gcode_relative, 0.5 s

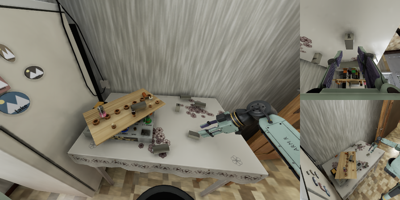R 654 -135 93, 3 59 -80, -100 4 0, 43. Base. Head 20 38. Camera 237 30 564, 74 27 -62, 34 -94 0

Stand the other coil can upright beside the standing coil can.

G91 G1 X-0.1 Y0.2 Z-17.0
